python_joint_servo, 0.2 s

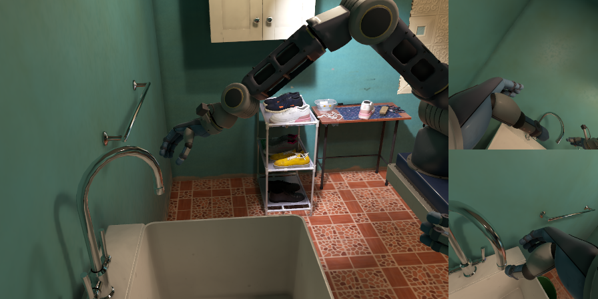R joints -12 42 -12 90 52 -5 17, 903 -100 1149, 51 42 -75, 64 -77 1, 48, tips 13 9 104, 18 69 105, 3 70 105, -10 70 102. L joints 77 23 8 136 97 93 -75, 504 361 1285, 63 -78 6, -76 -63 -17, 81, tips 13 10 103, 18 -89 104, 3 -89 105, -11 -90 102. Torso joints 674. Camera 794 755 1585, -2 -89 -45, -100 4 -4
right.servo_j([-0.205, 0.725, -0.218, 1.569, 0.905, -0.091, 0.299])
right.gripper.move(0.048)
right.move_thumb(0.013, 0.009, 0.104)
right.move_index(0.018, 0.069, 0.105)
right.move_middle(0.003, 0.070, 0.105)
right.move_ring(-0.010, 0.070, 0.102)
left.servo_j([1.352, 0.408, 0.131, 2.374, 1.689, 1.630, -1.313])
left.gripper.move(0.081)
left.move_thumb(0.013, 0.010, 0.103)
left.move_index(0.018, -0.089, 0.104)
left.move_middle(0.003, -0.089, 0.105)
left.move_ring(-0.011, -0.090, 0.102)
torso.move(0.674)

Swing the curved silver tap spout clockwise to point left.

right.servo_j([-0.231, 0.781, -0.253, 1.504, 0.927, -0.056, 0.294])
right.move_index(0.018, 0.070, 0.105)
right.move_middle(0.003, 0.069, 0.105)
